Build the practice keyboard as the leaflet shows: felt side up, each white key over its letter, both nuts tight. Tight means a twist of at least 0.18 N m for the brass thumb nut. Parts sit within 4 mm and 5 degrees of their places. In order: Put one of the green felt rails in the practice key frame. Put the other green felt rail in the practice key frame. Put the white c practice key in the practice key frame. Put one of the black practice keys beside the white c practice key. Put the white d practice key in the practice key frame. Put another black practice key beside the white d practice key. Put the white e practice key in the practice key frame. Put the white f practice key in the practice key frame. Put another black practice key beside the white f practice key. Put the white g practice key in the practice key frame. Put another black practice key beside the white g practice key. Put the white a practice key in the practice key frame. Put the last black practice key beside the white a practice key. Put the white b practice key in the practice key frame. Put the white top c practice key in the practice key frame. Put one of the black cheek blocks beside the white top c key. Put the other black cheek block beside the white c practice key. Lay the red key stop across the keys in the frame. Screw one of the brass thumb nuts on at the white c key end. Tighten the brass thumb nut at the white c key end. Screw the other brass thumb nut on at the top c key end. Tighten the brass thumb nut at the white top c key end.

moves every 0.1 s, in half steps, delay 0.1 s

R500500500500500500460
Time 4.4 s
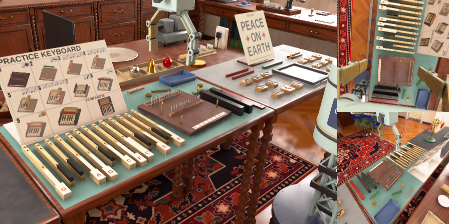C527 R505591524500600500433500575176e595430536

R499508512500508500460
R496520532500522500460
R494536555500540500460
R492544573500552500460
R490552585500560500461
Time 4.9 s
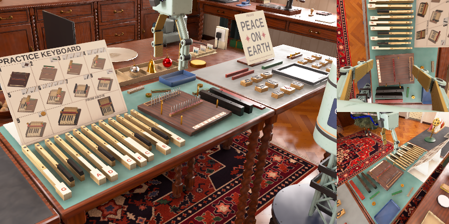C527 R504596532500600500450500586138e592432539

R489556593500564500500
R489558593500566502500
R491556593502566502500
R491556593502566502500
R491558593504566502500
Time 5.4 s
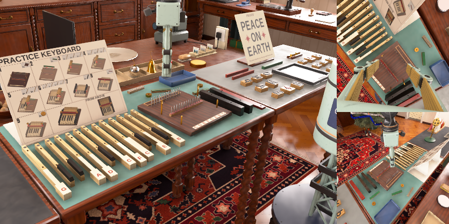C527 R501610556501600499506501600106e583439552

R489558593504564502500
R491556593502564502500
R489556593502566502500
R491558595502566502500
R489560591504564502500
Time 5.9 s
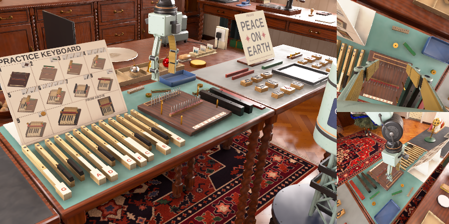C527 R499625580501600499562501579106e574449567

R491560591504564502500
R490556583504560502500
R492552575502552502500
R494544557502538502500
R495536537504524502500
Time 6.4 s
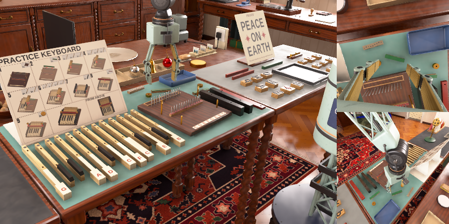C527 R496639601501600499593500537106e567461582

R497524518504514502500
R498512506
R500504502
hold
R500502498
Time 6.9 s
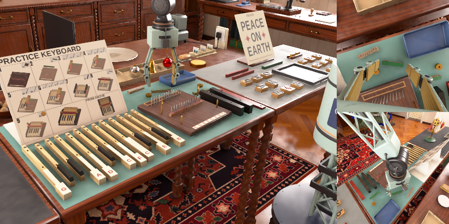C527 R496644605500600500596500528106e565466585

hold
hold
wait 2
R500510500
R502518498
R500526498
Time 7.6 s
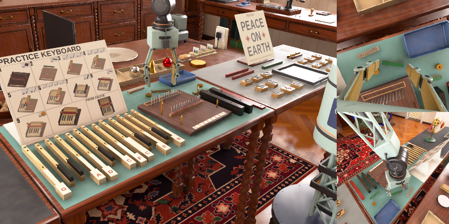C527 R496645605500600500596500529106e565466585

R500524498
R500520500
R500512500
R500506500
hold
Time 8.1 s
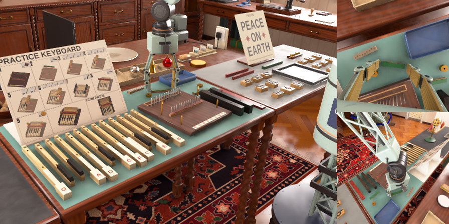C527 R496650604500600500596500529106e562470585

hold
hold
R500500500500500500460
R500500500500500500460
R500500500500500500460
R500500500500500500460
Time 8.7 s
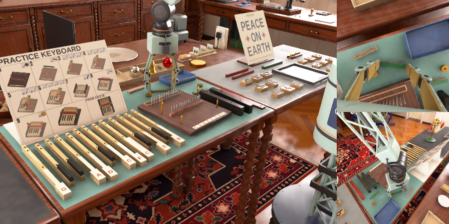C527 R496650604500600500596500529097e562470585

R500500500500500500490
R500500500500500500490
R504490496500496500490
R507472487500490500500
R514458473500482500500
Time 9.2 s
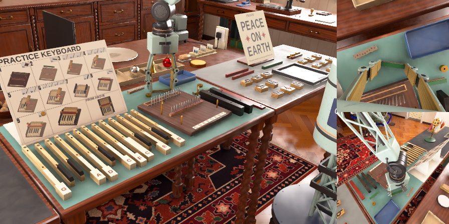C527 R496649604500600500595500531092e562469585

R521458456500472500500
R526466446500466498500
R526470444500466498500
R528474446500466496500
R526480446498464496500
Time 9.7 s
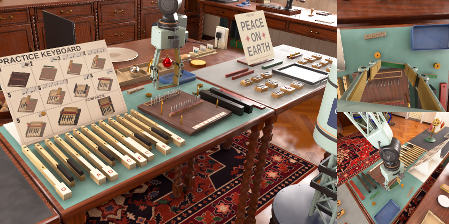C527 R502640592499600501584501554092e568459577

R524490452498468498500
R517500465498478498500
R510506477498486498500
R505508490
R502508498
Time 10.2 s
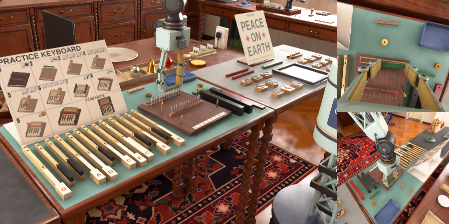C527 R507639582500600501570500571092e570455571

hold
hold
R500500500
hold
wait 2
R500504500
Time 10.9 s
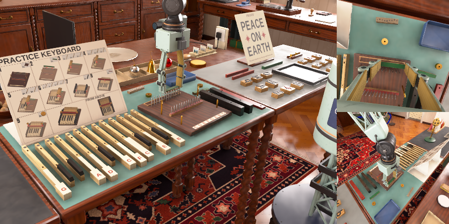C527 R507639582500600500570500571092e570456571

R502510498
R502518498
R502520498
R500518500
R500516500
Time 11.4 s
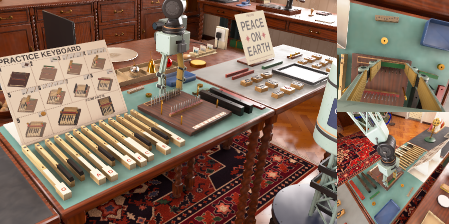C527 R507643582500600500570500571092e568457571

R500512500
R500508500
hold
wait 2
R500502500500500500514
hold
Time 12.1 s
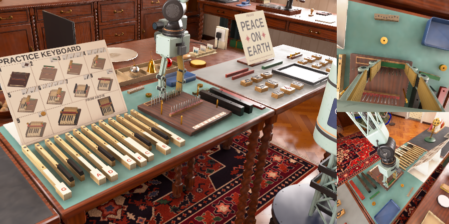C527 R507645582500600500570500571092e567459571

hold
hold
hold
hold
R500488502
R502468502
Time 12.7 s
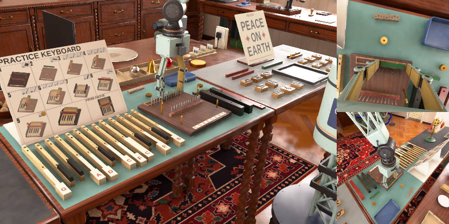C527 R507645582500600500570500571106e567459571

R510444505500502500500
R521430512
R540436527500504500500
R561458541500508500500
R576490552500510498500
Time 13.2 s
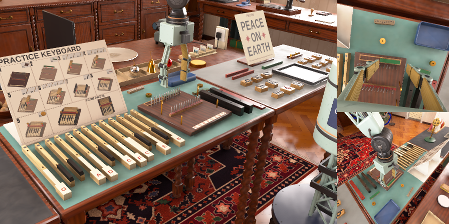C527 R511632585499600500571500570106e576449572

R580516556500510498500
R578532554500510496500
R578540552500510496500
R572540549502508498500
R563538541502506498500
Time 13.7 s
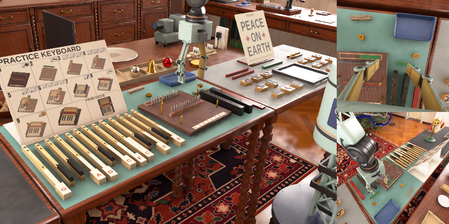C527 R531635598499600499577501563106e582445583

R546532531502506498500
R530528520
R517522509
R506512504
R502506502
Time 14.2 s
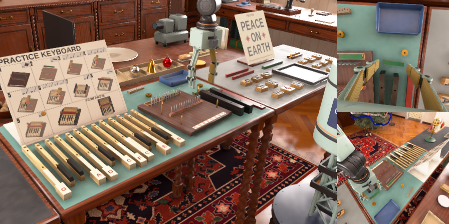C527 R542644605499600500580501560106e582448591

hold
hold
hold
R498510502
R498520502
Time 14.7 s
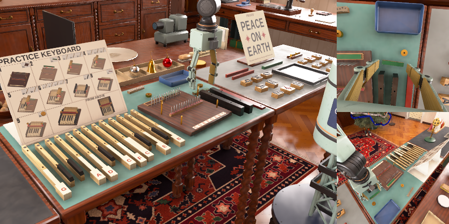C527 R543644605500600500580500560106e581449591

R498526502
R500524500500498500500
R500520500
R500514500
hold
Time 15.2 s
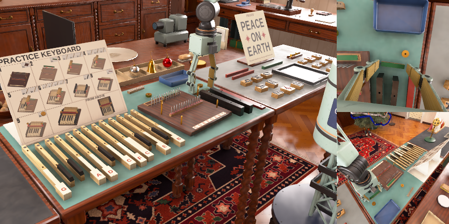C527 R542650606500600500579500561106e577453592

hold
hold
R500500500500500500460
R500502500500500500460
R500500500500500500460
R500500500500500500460
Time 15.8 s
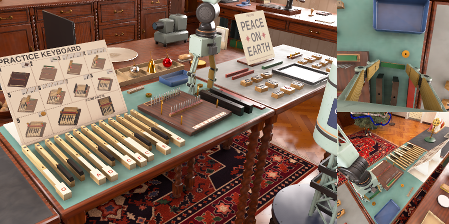C527 R542651606500600500579500561097e577454593

R500500500500500500460
R500500500500500500490
R500496500500500500490
R498474496500500500490
R491450493
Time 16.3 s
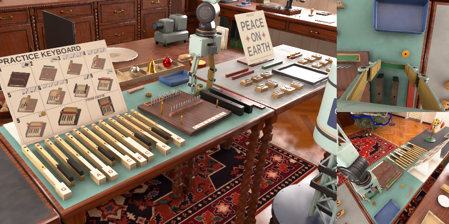C527 R542650606500600500579500561092e577454593

R472428478500498498500
R453426463
R432438445502494496500
R417456436502494498500
R406476429502492498500
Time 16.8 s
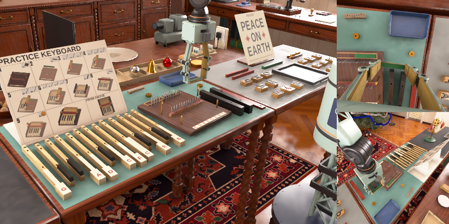C527 R531633597501600501578498563092e583444583

R406488427502492498500
R406492427500492500500
R406494427500494500500
R406498427500492502500
R408504427500492502500
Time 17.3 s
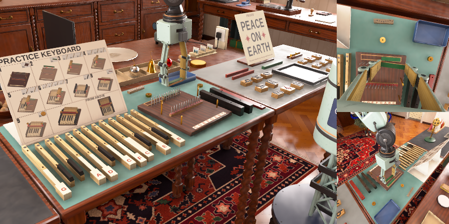C527 R508630579505600504574494567092e574450567

R417518434500494502500
R430530447500496502500
R453538465498496502500
R477536482
R493526492
